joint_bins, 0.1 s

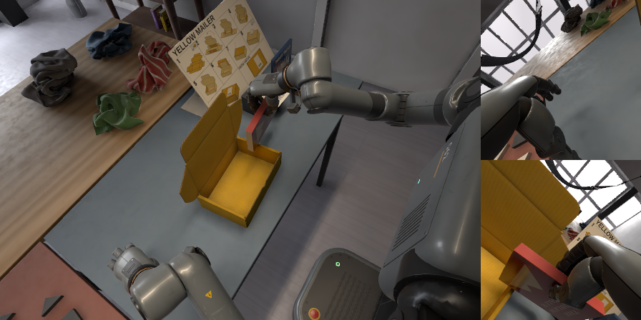R joints 22 34 -25 131 15 -95 36, 540 -156 196, 14 -7 -99, 98 14 13, 14, tips 17 26 124, 24 57 125, 6 57 125, -13 57 121. L joints 2 34 -1 121 24 -74 18, 557 340 113, 14 1 -99, -99 0 -14, 96, tips 17 17 120, 30 -110 121, 6 -111 123, -18 -111 119. Torso joints 661. Base. Camera 230 311 794, 37 -41 -83, -83 -55 -10

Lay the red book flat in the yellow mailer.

128 123 113 126 107 138 139 0 128 128 128 128 128 128 128 128 128 128 128 128 128 128 128 128 128 128 128 255 128 128 128 128 128 128 128 128 128 128 128 128 128 128 128 128
